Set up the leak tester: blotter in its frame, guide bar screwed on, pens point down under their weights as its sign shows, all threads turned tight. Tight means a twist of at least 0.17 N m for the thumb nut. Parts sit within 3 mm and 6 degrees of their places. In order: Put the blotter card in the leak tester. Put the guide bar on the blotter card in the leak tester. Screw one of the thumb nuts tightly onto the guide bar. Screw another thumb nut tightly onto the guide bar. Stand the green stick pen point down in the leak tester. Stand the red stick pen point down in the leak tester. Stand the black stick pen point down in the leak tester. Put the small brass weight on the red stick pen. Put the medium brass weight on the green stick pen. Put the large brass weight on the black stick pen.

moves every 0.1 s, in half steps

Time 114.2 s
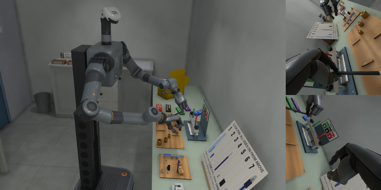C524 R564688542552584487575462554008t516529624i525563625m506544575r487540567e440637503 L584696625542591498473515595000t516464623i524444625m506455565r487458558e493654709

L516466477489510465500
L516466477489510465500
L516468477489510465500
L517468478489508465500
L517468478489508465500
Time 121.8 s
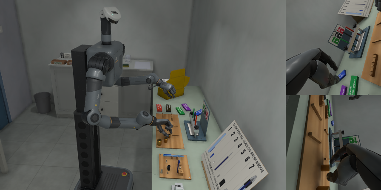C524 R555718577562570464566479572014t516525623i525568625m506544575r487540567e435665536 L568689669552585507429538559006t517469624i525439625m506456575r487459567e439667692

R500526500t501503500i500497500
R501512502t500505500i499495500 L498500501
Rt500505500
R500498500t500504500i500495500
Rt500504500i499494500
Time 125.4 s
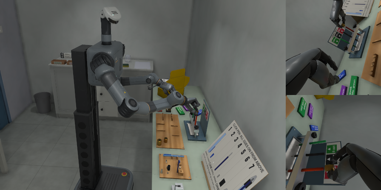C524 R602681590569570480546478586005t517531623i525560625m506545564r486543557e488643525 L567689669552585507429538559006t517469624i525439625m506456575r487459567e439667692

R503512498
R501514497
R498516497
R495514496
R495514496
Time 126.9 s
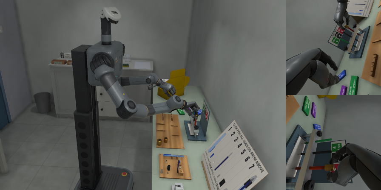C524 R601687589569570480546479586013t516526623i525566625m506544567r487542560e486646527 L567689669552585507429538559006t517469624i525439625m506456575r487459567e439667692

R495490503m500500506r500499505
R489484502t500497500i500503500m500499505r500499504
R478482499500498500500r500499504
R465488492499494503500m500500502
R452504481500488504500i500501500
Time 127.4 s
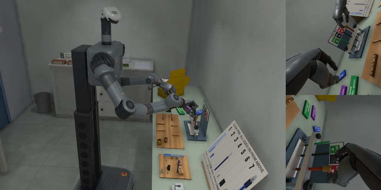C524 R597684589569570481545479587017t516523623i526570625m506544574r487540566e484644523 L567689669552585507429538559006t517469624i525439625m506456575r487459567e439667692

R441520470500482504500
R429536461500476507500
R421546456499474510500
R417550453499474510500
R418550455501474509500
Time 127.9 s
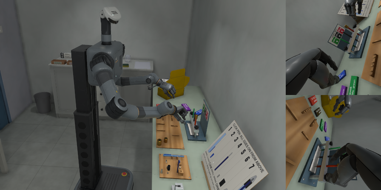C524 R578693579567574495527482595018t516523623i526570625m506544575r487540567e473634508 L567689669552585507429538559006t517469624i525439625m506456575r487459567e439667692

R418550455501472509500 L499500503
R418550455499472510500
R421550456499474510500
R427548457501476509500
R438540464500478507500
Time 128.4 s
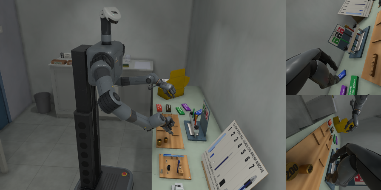C524 R556706567560579510505484599018t516523623i526570625m506544575r487540567e467623499 L567689669552585507429538559006t517469624i525439625m506456575r487459567e439667693

R452532473500484507500
R473516486500490504500
hold
R500502500
hold
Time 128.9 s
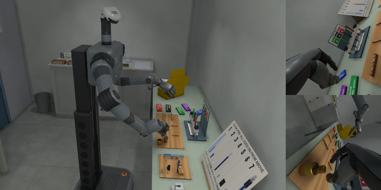C524 R550710563557581514498484599018t516523623i526570625m506544575r487540567e467620498 L567689669552585507429538559006t517469624i525439625m506456575r487459567e439667692

R500504500
R502520499
R502538499498502501500 L501500497
R502538499
R500526500t501502500i500497500
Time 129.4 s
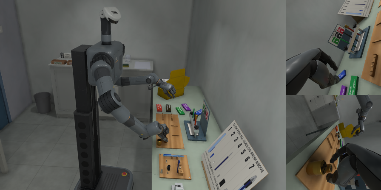C524 R550717563556582513498485599018t516523623i526570625m506544575r487540567e467624500 L567689669552585507429538559006t517469624i525439625m506456575r487459567e439667692

Rt500504500i499495500
hold
Rt500503501i500495500
Rt500503501i499495500
Rt500503500i499495500
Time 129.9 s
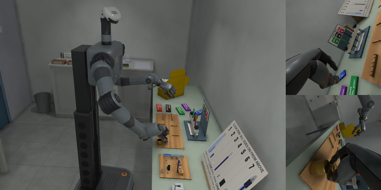C524 R550718563556582513498485599011t517527624i525564625m506544575r487540567e467625500 L567689669552585507429538559006t517469624i525439625m506456575r487459567e439667692

Rt500501500i500498500
Rt501507498i499493498m500500499r500500499
Rt502513496i499488495m500500497r500500497
R500498500t502517495i499485494
R500492500m500500497r500500497
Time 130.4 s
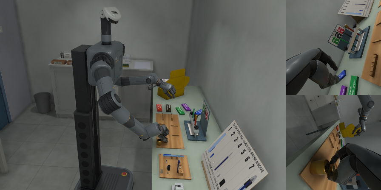C524 R550718563556582513499485599008t516528623i525562625m506544572r487540564e467625500 L567689669552585507429538559006t517469624i525439625m506456575r487459567e439667692

R501484502t503516496i499485495m500500497r500500497 L499498503
R507476508m500500497r500500497
R515470514500504500500m500500497r500500497 L498500501
R529462527500508500500
R541460543500512500500m500500497r500500497
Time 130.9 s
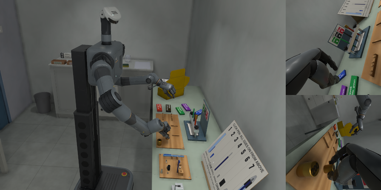C524 R553712566557582512501485599008t515529623i525562625m506544568r487541560e469622500 L567689669552585507429538559006t517469624i525439625m506456575r487459567e439667692

R555456556500516500500
R562454563500518500500
R565454564500518500500m500500497r500501498
R564454567502518499500
R565454564502518499500
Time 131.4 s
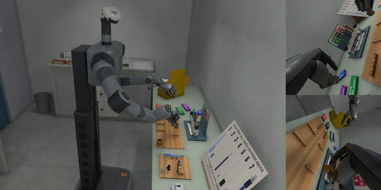C524 R570700583558582503517484597008t515529623i525562625m506544564r487541557e479626506 L567689669552585507429538559006t517469624i525439625m506456575r487459567e439667692

R564454562500518500500m500501499r500502499
R564452562499518498500
R562454563499518498500 L502500499
R564454567500520500500
R566454566500520500500e560500560 L500500500
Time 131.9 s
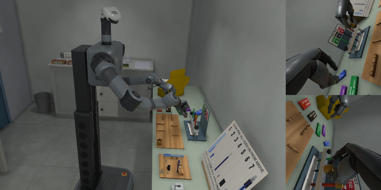C524 R587688599557582493534484593008t515529623i525562625m506545563r486543556e493629518 L568689669552585507429538559006t517469624i525439625m506456575r487459567e439667692

R565454564500518500500t505516495i499484494
R563456561499516498500
R551468551499514498500
R539480540500512500500
R523494524500508500500
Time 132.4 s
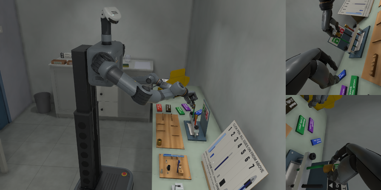C524 R602678614556582485547484587008t516529623i525562625m506545563r486543556e506628535 L568689669552585507429538559006t517469624i525439625m506456575r487459567e439667692

R511504512
R504506502
hold
hold
hold
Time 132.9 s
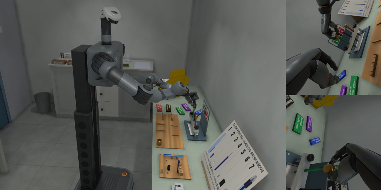C524 R603679616556582484548484586008t516529623i525562625m506545563r486543556e507629537 L568689669552585507429538559006t517469624i525439625m506456575r487459567e439667692

R499502503
R499506505
R499510505 L498500501
R497514502
R496516498
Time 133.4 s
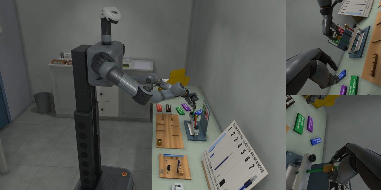C524 R603682616556582484548484586008t516529623i525562625m506545563r486543556e507630538 L567689669552585507429538559006t517469624i525439625m506456575r487459567e439667692

R496514493
R496512493
R498512497t503512497i499488496
R499510498t501504499i500496499
R500506500t500499500i500501500
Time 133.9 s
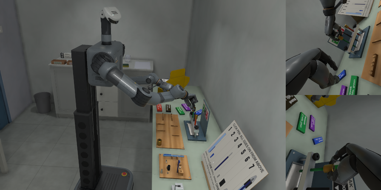C524 R603685615556582484548484586010t516528623i525563625m506545563r486543556e505632538 L567689669552585507429538559006t517469624i525439625m506456575r487459567e439667692

Rt500499500i500501500
R498500501t500498500i500502500
Rt500498500i500502500
Rt500495500i500506500m500500502r500499502
R501500497t501496500m500499506r500498506
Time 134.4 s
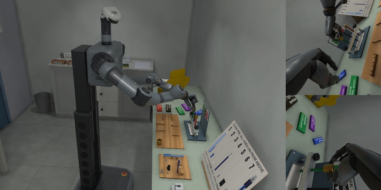C524 R603685615556582484548484586016t516524623i525568625m506545564r486543557e505633538 L567689669552585507429538559006t517469624i525439625m506456575r487459567e439667692

Rm500500506r500497506 L502500499
Rm500500506r500498507
R498496501m500500506r500499505
R494486501r500500504
R487478498500502500500m500499504
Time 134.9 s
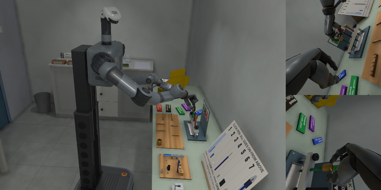C524 R602683615556582484548484586019t517522623i526570625m506544573r487540566e505632538 L568689669552585507429538559006t517469624i525439625m506456575r487459567e439667692

R480476493
R467482482499504498500t500497500i500503500
R454492464498508497500
R440502449498512497500
R432512438498516497500e445518444 L497498499
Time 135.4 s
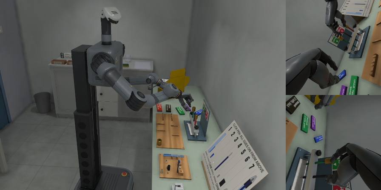C524 R590681607556580479554484583022t517520623i526573625m506543575r487540566e498634528 L568689669552585507429538559006t517469624i525439625m506456575r487459567e439667692

R429516433495516496500e438518446
R428520431495516496500e431520450
R429520433495516496500e428516452
R427520434495516496500e428512456
R427520434497516495500e425506458
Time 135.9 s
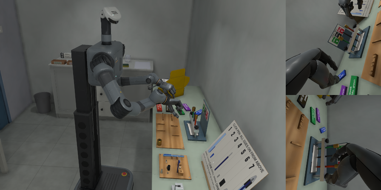C524 R570687588556577468565484575023t517519623i526573625m506543575r487540566e480638514 L567689669552585507429538559006t517469624i525439625m506456575r487459567e439667692

R429520433497516495500
R429520433495516496500
R430524435495516496500
R433534437495516496500
R438546441495516496500
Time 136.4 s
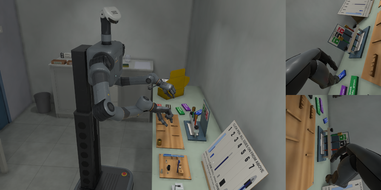C524 R551694570554573458574484566023t517519623i526573625m506543575r487540566e459638505 L567689669552585507429538559006t517469624i525439625m506456575r487459567e439667692

R442556444495516496500e444502491
R448564450497516495500e454504497
R453562455498514497500
R462552467496512498500
R473536477496508498500
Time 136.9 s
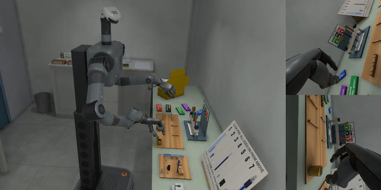C524 R539709557550570449581483556023t517519623i526573625m506543575r487540566e447639504 L567689669552585507429538559006t517469624i525439625m506456575r487459567e439667692

R487518489
hold
hold
hold
R502520499
R502540499501502502500
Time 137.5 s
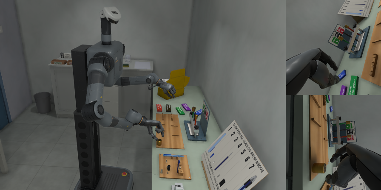C524 R538711556550569448581483556023t517519623i526573625m506543575r487540566e446641505 L567689669552585507429538559006t517469624i525439625m506456575r487459567e439667692

R500538500
R501526502500500500500t500503500i500496500
Rt500505500i499494500
Rt500505500i499494500
Rt500504500i499494499
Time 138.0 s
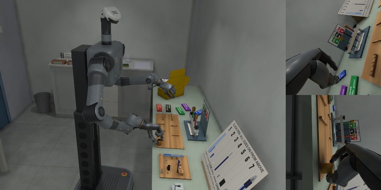C524 R538717556550569448581483555016t517523623i525568625m506543575r487540566e446644507 L567689669552585507429538559006t517469624i525439625m506456575r487459567e439667692

Rt500504500i499494499
Rt500501500i500496499
Rt500507499i499492498m500500498r500500499
Rt501513497i499487496m500500497r500500497
Rt502516496i499485495
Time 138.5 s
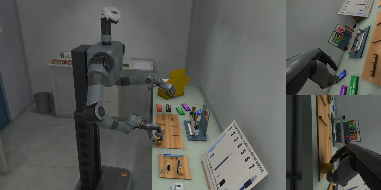C524 R538717556550570448581483555014t516524624i525565625m506544573r487540565e446644507 L567689669552585507429538559006t517469624i525439625m506456575r487459567e439667692

R500498500t502517496i499485495m500500497r500500497
R500492500m500500497r500500497
R501482502m500500497
R506474506t503516496m500500497r500500497 L500500500
R518468515
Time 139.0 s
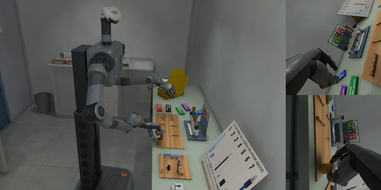C524 R539714557550570448582483555013t515525623i525564625m506544569r487540561e446643506 L567689669552585507429538559006t517469624i525439625m506456575r487459567e439667692

R535462528m500500497r500501497e531506505
R553458539
R567456547i499484495m500500497r500501498 L501500502
R573454555
R577454557
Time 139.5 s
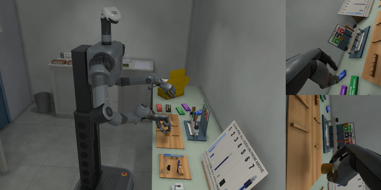C524 R553704567550570448582483555012t516525623i525564625m506544565r487541558e457647511 L567689669552585507429538559006t517469624i525439625m506456575r487459567e439667692

R577454557t504516496m500501498r500501499e571516539
R576454555e574510540
R576454555e572506544
R575456554e569504548
R576454555e570498552
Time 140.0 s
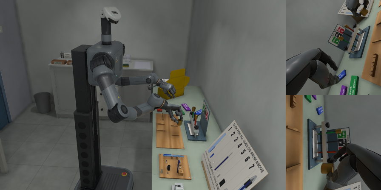C524 R574692582549570448582483555013t517525623i525565625m506545563r486542557e477650524 L567689669552585507429538559006t517469624i525439625m506456575r487459567e439667692

R574454556e569494555
R574454556e567488556
R576454555
R572456553
R561466545
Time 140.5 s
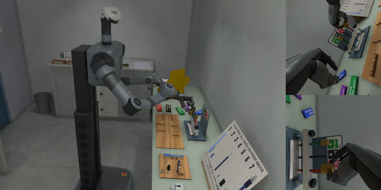C524 R595680597549570448582483554013t517525623i525565625m506545563r486542557e494647540 L567689669552585507429538559006t517469624i525439625m506456575r487459567e439667692

R548480535
R528494521
R513502511
R504504502
hold
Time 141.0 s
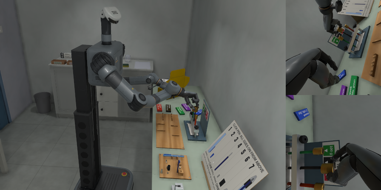C524 R602678603549570448582482554013t517525623i525565625m506545563r486542557e500645547 L567689669552585507429538559006t517469624i525439625m506456575r487459567e439667692

hold
hold
R499502503
R501506506
R500510504
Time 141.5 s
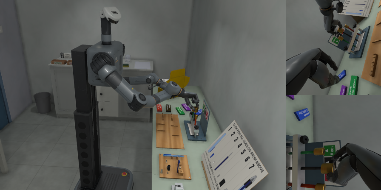C524 R602679603549570448582482554013t517525623i525565625m506545563r486542557e499645548 L567689669552585507429538559006t517469624i525439625m506456575r487459567e439667692

R499512503
R497514499
R495512496
R495512496
R496512498t502512497i499488496
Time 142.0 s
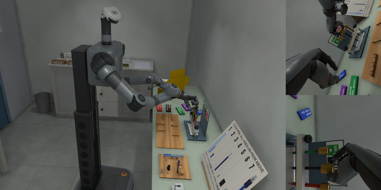C524 R602683603550570448582482555013t517525623i525565625m506545563r486542557e499646548 L567689669552585507429538559006t517469624i525439625m506456575r487459567e439667692

R497510499t501504499i500496499
R500506500t500499500i500501500
R500502500t500499500
Rt500499500i500502500
Rt500498500i500502500
Rt500495500i501507500m500500502r500499502
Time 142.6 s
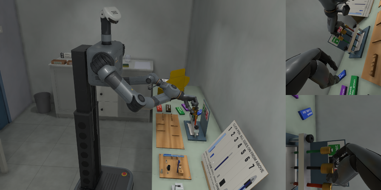C524 R602684603550570448582482555018t516522624i525568625m506545563r486542557e498646548 L567689669552585507429538559006t517469624i525439625m506456575r487459567e439667692

Rt500495500m500500506r500499505
Rt500497500m500499508r500499505
Rm500499507r500499506
R498496501t500501500m500500505r500499505
R495488503m500500504r500499504
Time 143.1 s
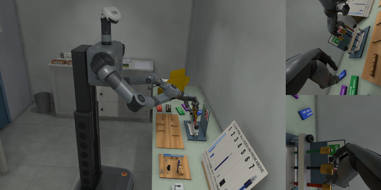C524 R601684603550570448582482555024t516519624i526574625m506544573r487540565e498646548 L567689669552585507429538559006t517469624i525439625m506456575r487459567e439667692

R487478505t500496500i500504500e503494489
R476472502t500490500i501510500r500500501
R460472491t500490500i501510500r500500501
R440478477
R426484464
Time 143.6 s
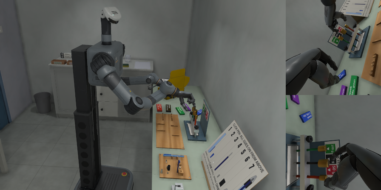C524 R591677601550570449582482555038t516509624i527584625m506544575r487540567e495647541 L567689670552585507429538559006t517469624i525439625m506456575r487459567e439667692

R415494457
R418498458
R432500466e456502452
R454502476
R478502490
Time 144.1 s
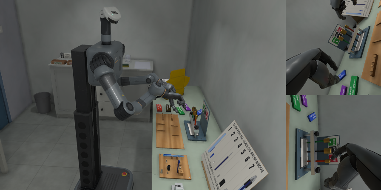C524 R573677592550570449582482555039t516509624i527584625m506544575r487540567e483649528 L567689669552585507429538559006t517469624i525439625m506456575r487459567e439667693

hold
hold
hold
hold
hold
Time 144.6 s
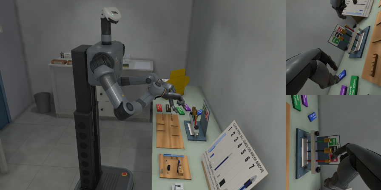C524 R573677592550570448582482555039t516509624i527584625m506544575r487540567e482649527 L567689669552585507429538559006t517469624i525439625m506456575r487459567e439667692

hold
hold
hold
hold
hold
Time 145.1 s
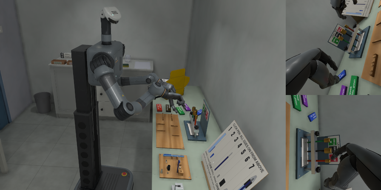C524 R573677592550570448582482555039t516509624i527584625m506544575r487540567e482649527 L567689669552585507429538559006t517469624i525439625m506456575r487459567e439667692

done
